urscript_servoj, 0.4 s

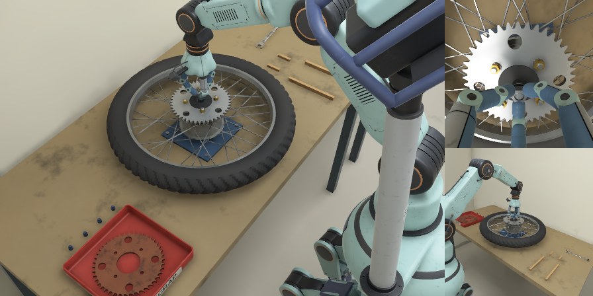R joints -6 29 78 -2 62 38, 551 53 164, 0 -1 -100, 86 -52 0, 13, tips 0 -14 146, 13 7 145, -13 7 146. Torso joints 194. Base. Camera -168 777 1083, 44 -49 -75, -76 -66 -1
servoj([-0.0992, 0.5086, 1.3620, -0.0284, 1.0879, 0.6552])
rq_move(231)
set_thumb([0.000, -0.014, 0.146])
set_index([0.013, 0.007, 0.145])
set_middle([-0.013, 0.007, 0.146])
set_torso([0.194])
set_base([0.000, 0.000, 0.0000])

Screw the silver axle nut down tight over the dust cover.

servoj([-0.0995, 0.5108, 1.3613, -0.0269, 1.0863, 1.5603])
rq_move(255)
set_thumb([0.000, 0.001, 0.138])
set_index([-0.005, -0.003, 0.134])
set_middle([0.005, -0.003, 0.135])
set_base([0.000, 0.000, 0.0001])
